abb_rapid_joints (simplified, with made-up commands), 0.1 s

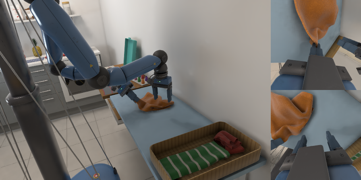R joints -10 16 83 1 -98 -26, 532 -128 103, 2 2 -100, 60 -80 0, 70. L joints -20 -14 98 32 -46 43, 424 0 65, 45 -57 -68, 42 -54 73, 3. Torso joints 807. Base. Camera 145 -899 540, 27 88 -40, 93 -34 -11
T_ROB_R: MoveAbsJ [-10.5,15.9,83.2,1.0,-97.5,-26.2], v10, fine, tool0;
T_ROB_R: g_MoveTo 69.8;
T_ROB_L: MoveAbsJ [-19.8,-14.2,97.7,32.3,-46.3,43.1], v10, fine, tool0;
T_ROB_L: g_MoveTo 2.8;
Set_torso [807.2];
Set_base [0.0,0.0,0.0];

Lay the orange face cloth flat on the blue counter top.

T_ROB_R: MoveAbsJ [-9.9,14.1,86.3,-0.1,-100.4,-16.5], v150, fine, tool0;
T_ROB_L: MoveAbsJ [-22.2,-12.9,93.4,29.8,-42.4,46.8], v200, fine, tool0;
T_ROB_L: g_MoveTo 0.0;
Set_base [0.1,0.1,0.0];
